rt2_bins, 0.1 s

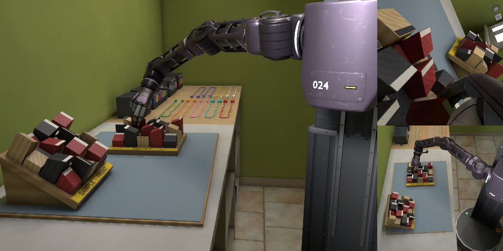R 96 -686 94, 21 -30 -93, 83 56 1, 34, tips 13 16 104, 20 62 105, 6 62 105, -9 36 47, -18 35 43. Base. Camera 877 276 393, -71 -66 -25, -67 74 -2

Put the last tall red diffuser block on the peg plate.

0 128 128 124 128 127 123 195 128 128 128 128 128 128 128 128 128 128 128 128 128 128 128 128 128 128
